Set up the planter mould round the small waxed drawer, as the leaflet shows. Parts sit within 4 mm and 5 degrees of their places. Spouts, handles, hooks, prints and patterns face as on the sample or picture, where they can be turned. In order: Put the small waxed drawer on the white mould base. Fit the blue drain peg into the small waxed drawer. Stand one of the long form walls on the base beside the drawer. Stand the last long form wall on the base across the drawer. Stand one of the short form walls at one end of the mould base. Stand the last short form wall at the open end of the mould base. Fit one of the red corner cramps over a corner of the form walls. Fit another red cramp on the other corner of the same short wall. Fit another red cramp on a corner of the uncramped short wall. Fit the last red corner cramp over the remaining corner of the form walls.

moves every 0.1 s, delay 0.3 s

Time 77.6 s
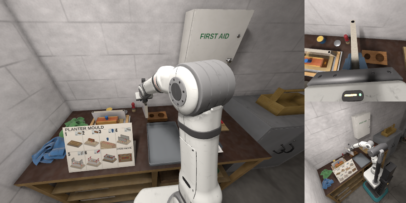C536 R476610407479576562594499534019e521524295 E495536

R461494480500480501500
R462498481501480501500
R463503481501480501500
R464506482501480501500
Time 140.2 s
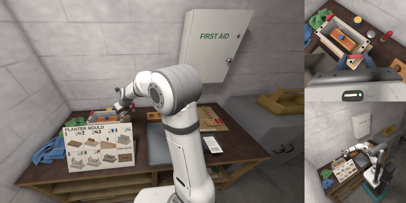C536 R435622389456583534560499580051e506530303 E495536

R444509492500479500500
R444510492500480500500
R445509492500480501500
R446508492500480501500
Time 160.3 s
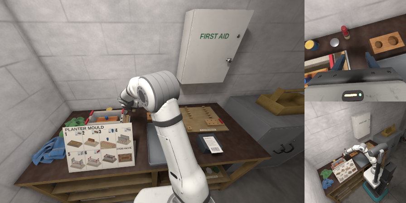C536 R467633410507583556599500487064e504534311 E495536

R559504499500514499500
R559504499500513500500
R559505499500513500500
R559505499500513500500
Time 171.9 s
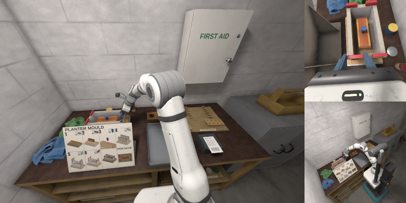C536 R440632386445583495491500600051e507537317 E495536

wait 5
R500502500
R500505500
R499508500500499499500
R499510500
R499510500
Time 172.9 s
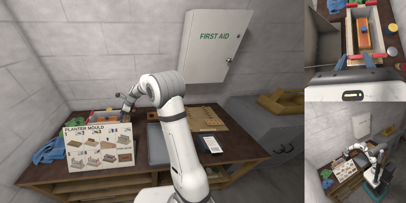C536 R440633386445583495491500600051e507537317 E495536

R500509500
R501508500
R501509500
R500511500
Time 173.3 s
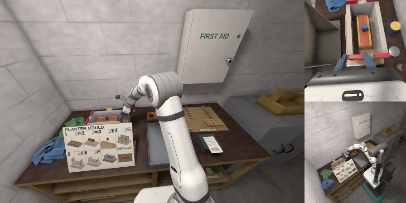C536 R439636386446584495490500599051e506538319 E495536

R500512500500500499500
R500510500
R500508500
R500509500
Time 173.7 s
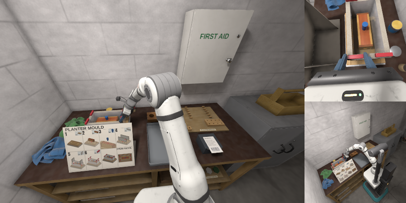C536 R439640386445584495490499599052e505539320 E495536

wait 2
R500505500
R500501500500500499513
hold
R501500500
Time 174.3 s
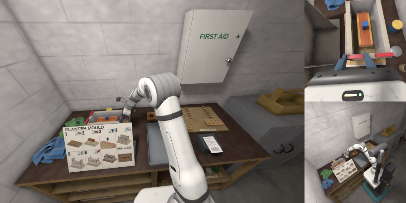C536 R439640387445583495490499599051e505540321 E495536

hold
hold
R500500500
hold
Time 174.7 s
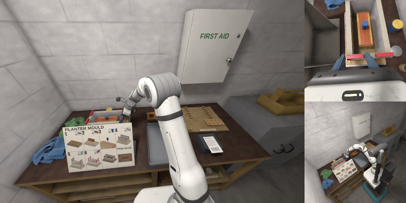C536 R439640386446584495490500599064e506539320 E495536

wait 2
R500494500
R501488500
R505478500
R511470501500500500540
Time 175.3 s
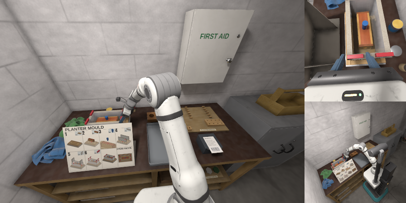C536 R439639386446584495490500599064e506539320 E495536

R520464502500500500540
R528464502500500500540
R531466503500500500537
R530470503
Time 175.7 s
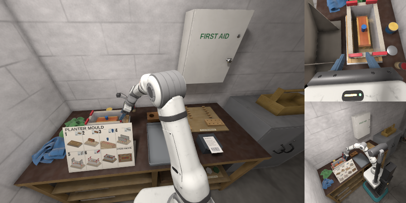C536 R444628387446584495490499599073e510535316 E495536

R522478502
R515487501
R507494501
hold
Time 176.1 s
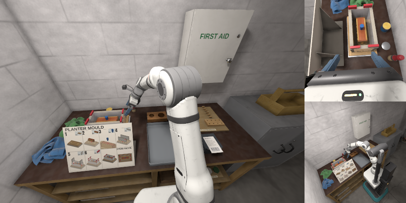C536 R455616388446584495490499599109e516531311 E495536

hold
hold
hold
hold
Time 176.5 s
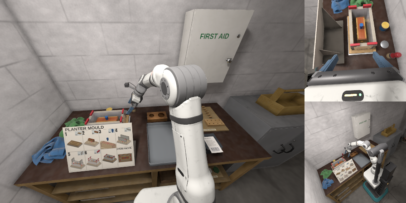C536 R457615388446584495490499599110e517530310 E495536

hold
hold
hold
hold
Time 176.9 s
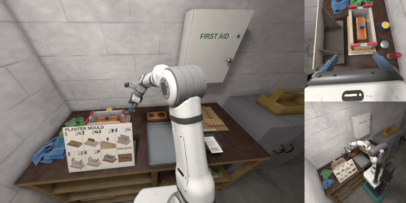C536 R457615388446584495490499599110e517530310 E495536

hold
hold
hold
hold
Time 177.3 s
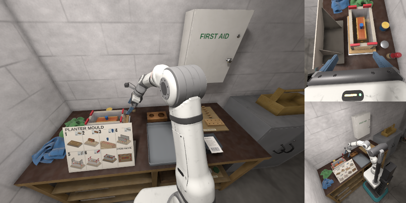C536 R457615388446584495490499599110e517530310 E495536

done
